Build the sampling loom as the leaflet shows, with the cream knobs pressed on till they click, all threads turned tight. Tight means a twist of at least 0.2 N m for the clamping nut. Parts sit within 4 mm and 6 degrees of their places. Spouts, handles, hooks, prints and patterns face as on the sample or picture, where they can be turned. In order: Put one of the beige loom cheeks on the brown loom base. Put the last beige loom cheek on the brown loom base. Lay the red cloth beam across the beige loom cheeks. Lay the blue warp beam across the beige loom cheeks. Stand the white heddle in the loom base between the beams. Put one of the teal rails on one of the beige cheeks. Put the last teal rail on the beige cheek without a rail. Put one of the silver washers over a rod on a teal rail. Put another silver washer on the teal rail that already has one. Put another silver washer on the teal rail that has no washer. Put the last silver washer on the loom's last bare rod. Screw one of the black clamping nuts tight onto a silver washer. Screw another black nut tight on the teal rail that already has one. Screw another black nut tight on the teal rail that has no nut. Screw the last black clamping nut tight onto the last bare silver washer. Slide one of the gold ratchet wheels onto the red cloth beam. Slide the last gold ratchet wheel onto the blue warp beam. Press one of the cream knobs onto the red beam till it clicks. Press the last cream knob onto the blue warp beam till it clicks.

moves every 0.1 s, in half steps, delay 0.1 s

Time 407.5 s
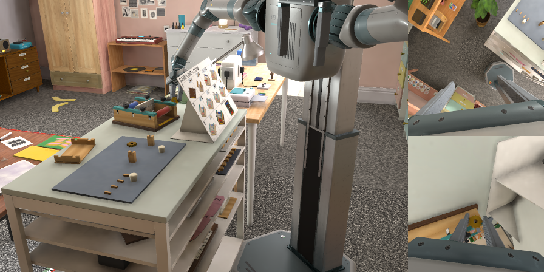C523 R461661744498560420576449459040e509552777 L558557498500600500456500590128e628529469

R507516491
hold
hold
hold
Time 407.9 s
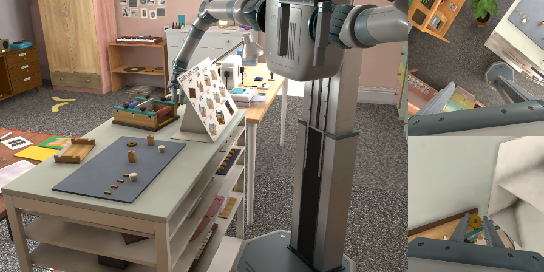C523 R462665742498561421576449459040e507553776 L558557498500600500456500590128e628529469

hold
R502496496
R499496494
R497496490
R497496488
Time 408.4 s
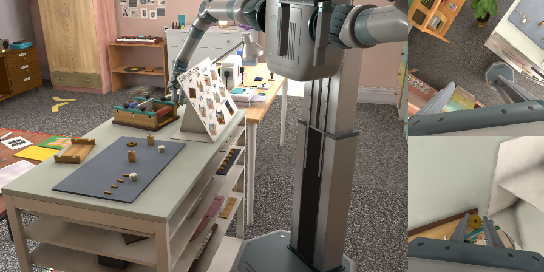C523 R462665742498561421576449459040e507553776 L558557498500600500456500590128e628529469

R496498486
R496498486
R494498487
R495496489
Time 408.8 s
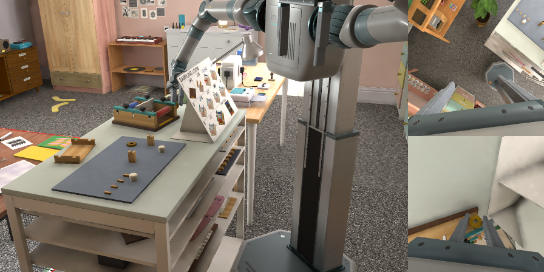C523 R461665740498561421576449459040e507553776 L558557498500600500456500590128e628529469

R495496489
R497496488
R496498486
R496498486
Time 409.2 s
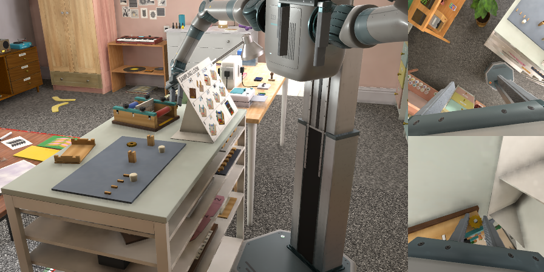C523 R460665738498561421576449459040e507553776 L558557498500600500456500590128e628529469

R497498488498500500500
hold
hold
hold
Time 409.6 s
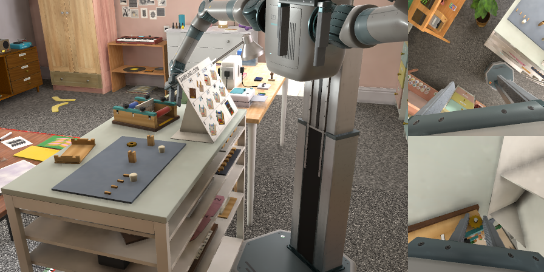C523 R459665737498561421576449459040e506554776 L558557498500600500456500590128e628529469

hold
R502498500500500500515
hold
hold
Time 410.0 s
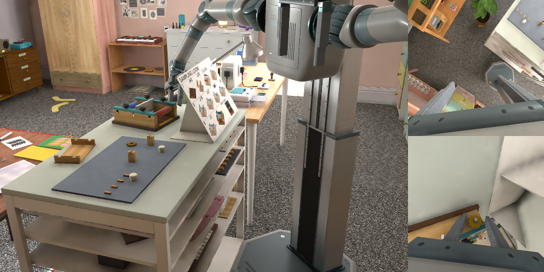C523 R459665737498560420576449459055e506554776 L558557498500600500456500590128e628529469

hold
hold
hold
hold
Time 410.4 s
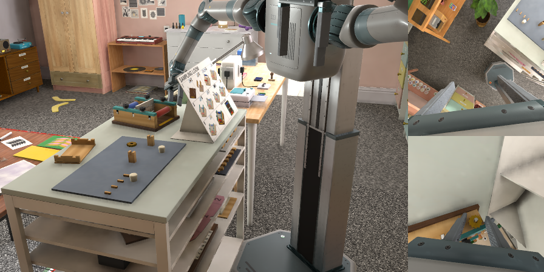C523 R459665737498560420576449459055e506554776 L558557498500600500456500590128e628529469

R502494502
R504482518
R504466534502500500500
R505436542508496501500
R505412538518492500500e566440530
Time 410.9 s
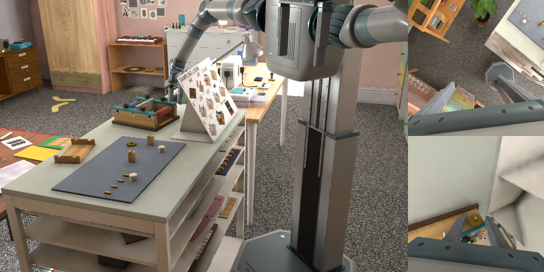C523 R459663739498561421576449459055e507553776 L558557498500600500456500590128e628529469

R502398516528484501500e580430533
R497402492538480501500e572430526
R488418463545476503500e548442514
R477438442549476502500
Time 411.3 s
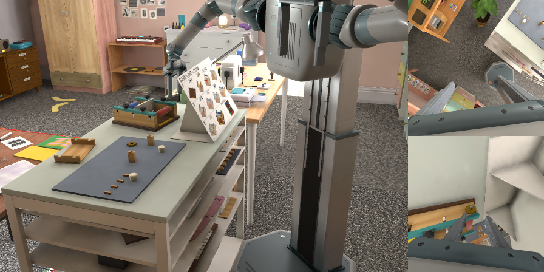C523 R460649742504572430579455458055e517543781 L558557498500600500456500590128e628529469

R466462419549476504500
R460482400549476502500
R454500387549474502500
R453510377549474502500
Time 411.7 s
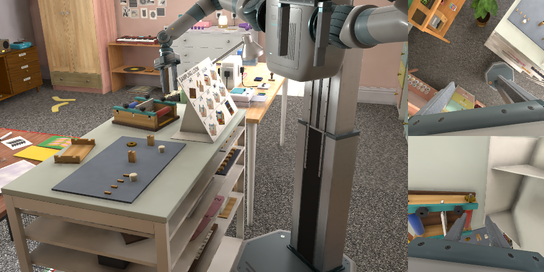C523 R455643729511587452585466459055e518538781 L558557498500600500456500590128e627530469

R449516373549476504500
R449518373549476504500
R446516371549476504500
R444516372549476504500e361608396
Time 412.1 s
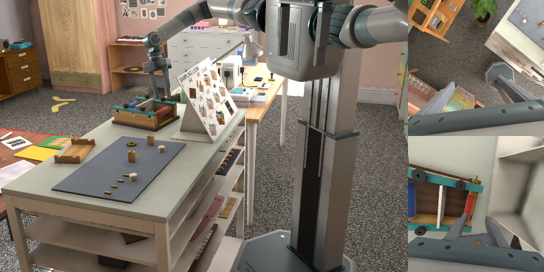C523 R447646710515596477590477464055e504549775 L558557498500600500456500590128e627530469

R444514372551476504500e354606370
R444512372551476504500
R444510370551476504500
R446508369551474504500
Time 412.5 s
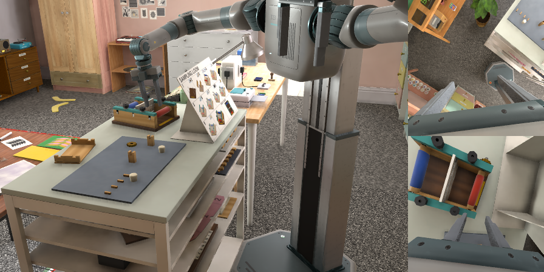C523 R439648691515599504595487471055e482565758 L558557498500600500456500590128e628530469

R446508369549474504500
R446508369549474504500
R446512371549476504500e409534279
R449516373549476502500e423512274
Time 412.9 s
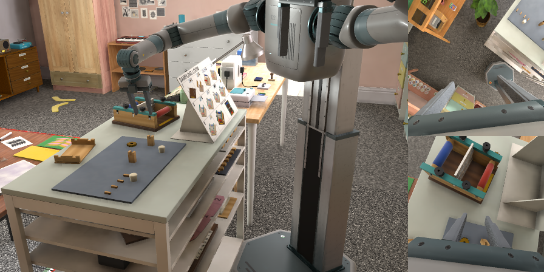C523 R430650671512594531598494481055e463576729 L558557498500600500456500590128e628530469

R452528385549476502500e441500277
R456540405549474502500e460496285
R466554432547474504500e481510311
R475562457543476505500
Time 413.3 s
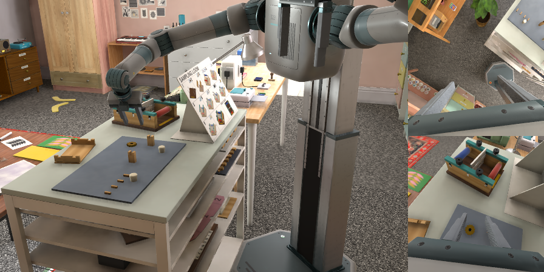C523 R423655653506583556600497493055e453578696 L558558498500600500456500590128e628529469

R483558478533482504500
R493550493523486503500
R496536500
R500526504
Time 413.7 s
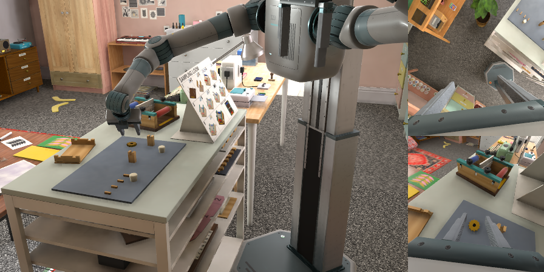C523 R420664649499572570600500502055e453582675 L558558498500600500456500590128e628530469

R500516504
R502508502500500500500
hold
hold
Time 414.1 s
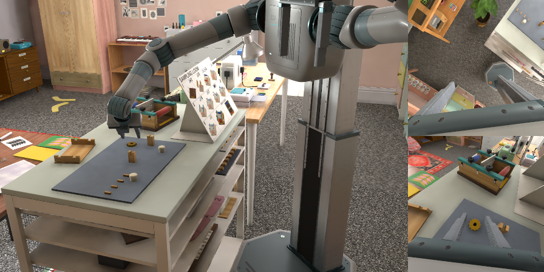C523 R420666649498571571600500503055e454584673 L558557498500600500456500590128e628530469

hold
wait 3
R501500506
hold
R501500508
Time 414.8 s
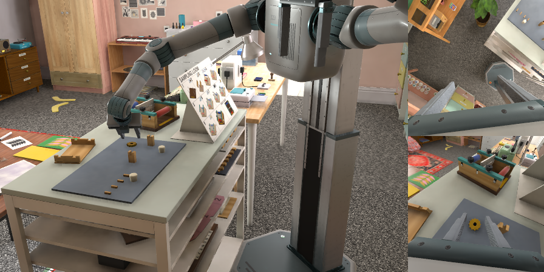C523 R420666649498571571600500503055e454584673 L558558498500600500456500590128e628530469

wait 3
R500498502
hold
R500504502
R502518500
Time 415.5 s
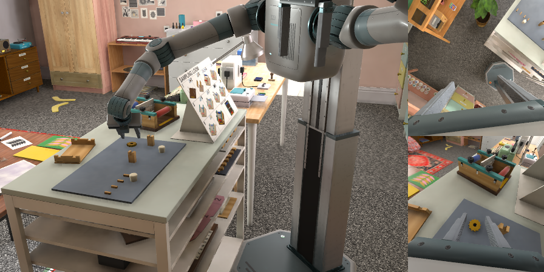C523 R420667650498571571600500503055e454584673 L558558498500600500456500590128e628530469

R504532500
R504538500
R502534500
R500526502
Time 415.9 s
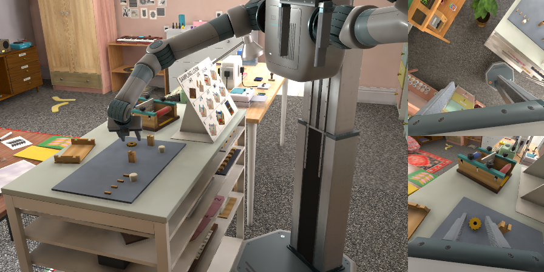C523 R420670649498571571600500503055e455586671 L558558498500600500456500590128e628530469

R500518502
hold
hold
hold
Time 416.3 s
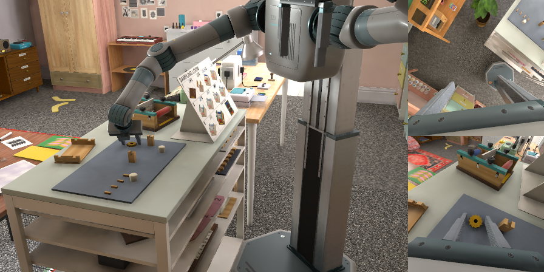C523 R420674649498571571600500503055e456588670 L558558498500600500456500590128e628530469

R502500502500500500460
R502500502500500500460
R502500504500500500460
R502500504498500500490
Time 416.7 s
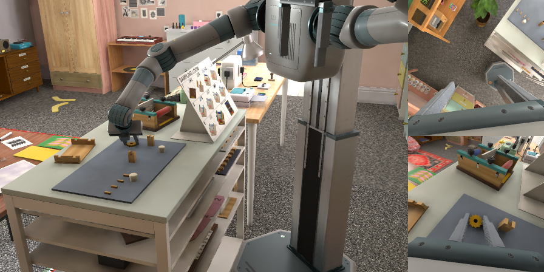C523 R420674649498570571600500503040e456588670 L558558498500600500456500590128e628530469

R502500504498500500490
R502500504500500500490
hold
hold
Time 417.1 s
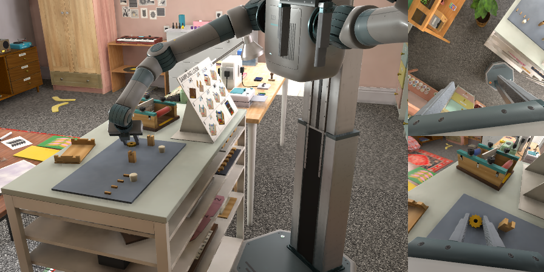C523 R420674649497571571600500503040e456588670 L558558498500600500456500590128e628530469

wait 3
R502478502496502500500
R502454502492502501500
R500416500482504504500
R500388502472508505500
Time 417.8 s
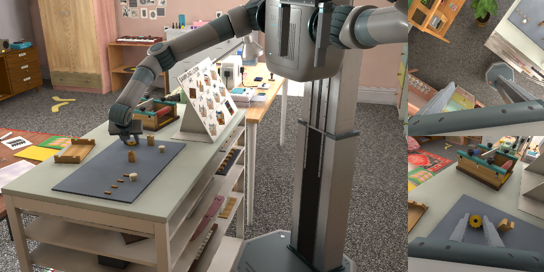C523 R420672649498571570600500503040e455587672 L558558498500600500456500590128e628530469

R502372514463510508500
R502368530455514509500
R501386558451514510500
R502410586451514510500
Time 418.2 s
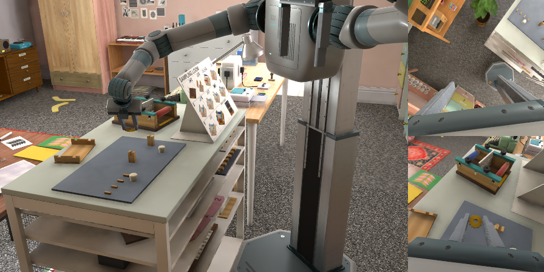C523 R420655650497582557600505499040e452576688 L558558498500600500456499590128e628530469

R504442616451514510500
R504468634453514510500
R503486647455514509500e585466703
R504496651457512509500e600462694
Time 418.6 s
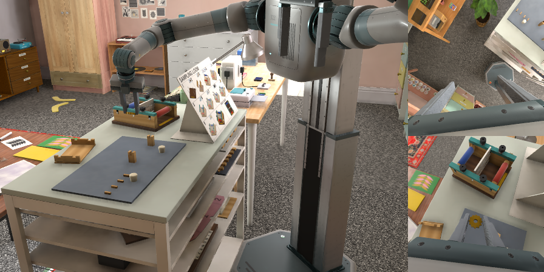C523 R420644664495594534599509490040e457568719 L558557498500600500456499590128e628530469

R502498651459512511500
R502500649459512511500
R504500649457512511500
R502498651457512511500
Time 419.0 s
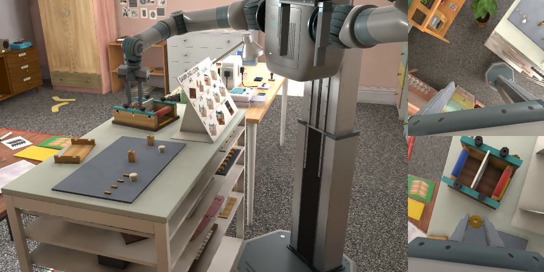C523 R420644687492599513598510481040e473563748 L558557498500600500456500590128e628530469

R502498651457512511500
R502496651459512511500
R500496651459512511500
R500494651459512511500
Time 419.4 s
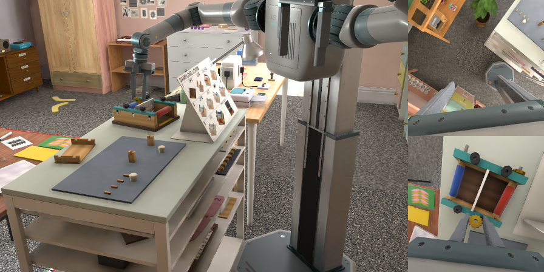C523 R420645709488599491596510473040e493555767 L558557498500600500456500590128e628530469

R500494651459512511500
R500494653459512513500
R498494653459512513500
R498494653461512513500
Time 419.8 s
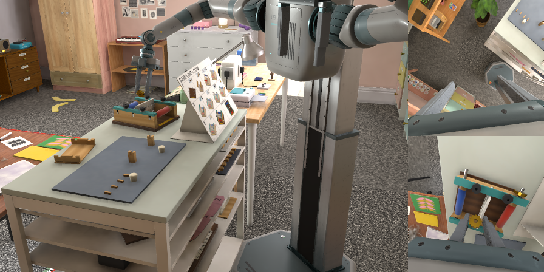C523 R420645732482594470594507465040e507547776 L558557498500600500456500590128e628529469

R498500651461512513500
R499510643461512513500
R498528617461512513500
R496540587461512513500
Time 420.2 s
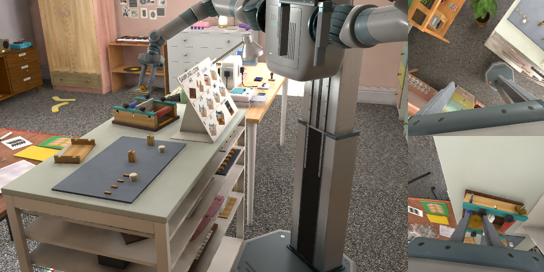C523 R421646755475585453591503459040e511546778 L558557498500600500456500590128e628529469

R494542555469510512500
R494538531477508511500
R495528513
R498520504
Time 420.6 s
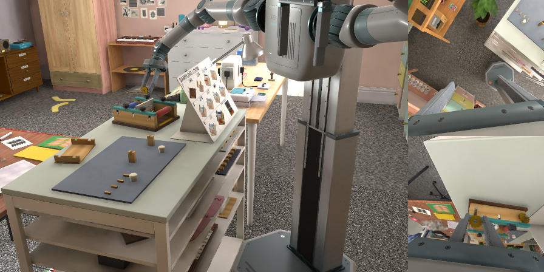C523 R420652766468573439588500453040e503554774 L558557498500600500456500590128e628529469

R502512500
hold
hold
hold
